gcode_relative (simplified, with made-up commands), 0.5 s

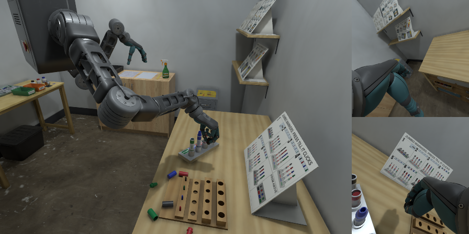R 453 -531 163, 1 -4 -100, 53 -85 4, 7, tips 15 36 124, 24 57 125, 6 58 125, -10 42 56. L 454 70 420, 0 0 -100, -100 0 0, 96, tips 15 12 123, 21 -106 124, 4 -106 125, -13 -107 122. Camera -189 -1026 669, 59 67 -44, 76 -65 2

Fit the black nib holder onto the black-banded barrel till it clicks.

T1 G91 G1 X99.1 Y61.9 Z23.9 A-0.8 B-0.5 C24.6 S0.0
